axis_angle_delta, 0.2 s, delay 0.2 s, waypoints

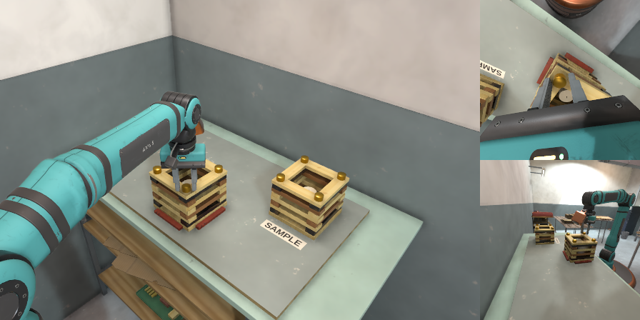R 486 220 164, 0 -1 -100, -76 65 -1, 33. Base. Camera 43 -439 789, 58 59 -57, 73 -69 2

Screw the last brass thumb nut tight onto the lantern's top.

position: 0.0 0.0 -0.1; rotation: 0.00 0.01 1.00 56.3
base: 0.0 0.0 0.0
